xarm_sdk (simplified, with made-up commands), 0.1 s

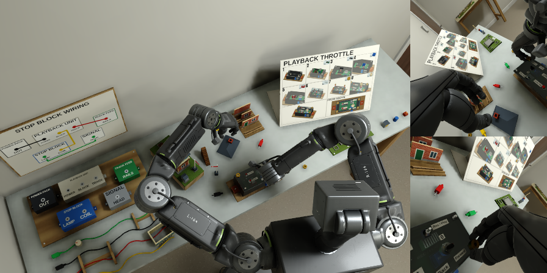R 395 -7 928, -1 0 -100, 66 -75 0, 9, tips 7 27 105, 20 48 106, 5 49 105, -8 34 54, -17 33 49. L 503 170 1082, 0 0 -100, -33 94 0, 24, tips 13 -21 104, 20 -57 105, 6 -57 105, -8 -33 56, -18 -33 50. Base. Camera -136 378 2256, 48 -10 -87, -17 -99 2
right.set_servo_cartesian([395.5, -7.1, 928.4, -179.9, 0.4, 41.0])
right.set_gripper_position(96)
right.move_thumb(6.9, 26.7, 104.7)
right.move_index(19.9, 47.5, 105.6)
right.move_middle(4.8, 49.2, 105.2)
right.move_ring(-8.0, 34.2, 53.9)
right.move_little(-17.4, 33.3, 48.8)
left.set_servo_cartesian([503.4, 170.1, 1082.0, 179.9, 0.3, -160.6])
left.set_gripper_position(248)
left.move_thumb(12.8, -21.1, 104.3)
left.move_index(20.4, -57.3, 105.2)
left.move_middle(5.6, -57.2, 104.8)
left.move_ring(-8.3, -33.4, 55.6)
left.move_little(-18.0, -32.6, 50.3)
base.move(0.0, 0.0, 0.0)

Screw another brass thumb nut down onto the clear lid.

right.set_servo_cartesian([396.6, -6.8, 926.9, -180.2, 0.0, 30.5])
right.set_gripper_position(53)
right.move_thumb(12.3, 30.5, 104.2)
right.move_index(19.6, 47.0, 105.5)
right.move_middle(4.7, 48.1, 104.5)
right.move_ring(-8.0, 34.2, 53.2)
right.move_little(-17.6, 33.3, 48.5)
left.set_servo_cartesian([503.7, 170.5, 1081.8, 179.9, 0.3, -160.6])
left.set_gripper_position(250)
left.move_thumb(12.6, -21.0, 104.2)
left.move_index(20.3, -56.8, 105.0)
left.move_middle(6.0, -57.8, 104.9)
left.move_ring(-8.3, -33.8, 55.4)
left.move_little(-17.8, -32.6, 50.3)
base.move(-0.1, 0.0, 0.0)
